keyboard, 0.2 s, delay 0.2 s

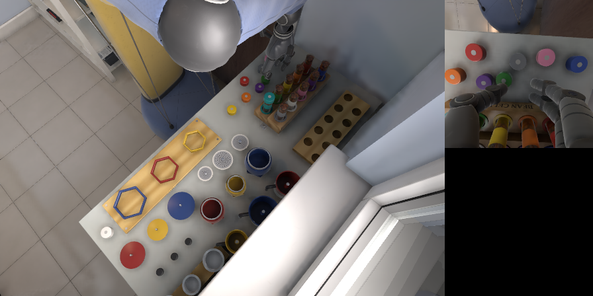R 162 829 624, 0 100 0, 69 0 72, 43, tips 0 -34 177, 15 32 178, -15 32 178. Base. Camera 1655, -4 94 35, 100 4 0

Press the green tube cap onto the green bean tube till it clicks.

> a6 s3 e8
